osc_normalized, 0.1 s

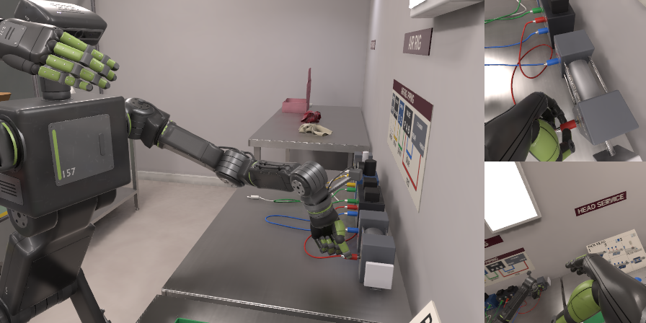R 333 -138 481, 21 80 -56, 98 -18 10, 96, tips 15 -12 123, 21 106 124, 4 106 125, -13 107 122, -28 104 102. L 668 260 40, 57 -26 -78, 30 -82 49, 2, tips 18 -34 106, 18 -57 108, 7 -45 63, -10 -44 55, -22 -42 51. Base. Camera 893 -571 520, -51 82 -28, 85 53 0

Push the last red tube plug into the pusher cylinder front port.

[0.000, 0.000, 0.000, 0.000, 0.000, 0.000, -1.00, 0.000, 0.000, 0.000, 0.000, 0.000, 0.000, 0.000, 0.000, 0.000, 0.000, 0.000, 0.000, 0.000, 0.000, 0.000, 0.019, 0.002, 0.001, 0.000, 0.000, 0.000, 1.00, 0.003, -0.013, -0.010, 0.003, 0.009, -0.010, 0.000, 0.000, 0.000, 0.000, 0.000, 0.000, 0.000, 0.000, 0.000, 0.000, 0.000, 0.000]
